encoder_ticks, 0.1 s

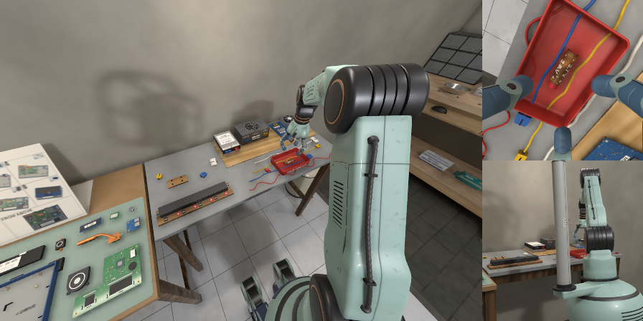R joints 29 27 85 5 60 -35, 463 -268 110, -1 -1 -100, 100 5 -1, 60, tips 0 -38 146, 33 19 146, -33 19 146. Torso joints 197. Camera 50 178 625, 62 -27 -73, -40 -92 0
2383,2350,3011,2106,2728,1653,60,0,-38,146,33,19,146,-33,19,146,197

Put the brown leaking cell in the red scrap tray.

2389,2283,3055,2106,2752,1649,70,0,-43,146,38,22,146,-37,21,146,197
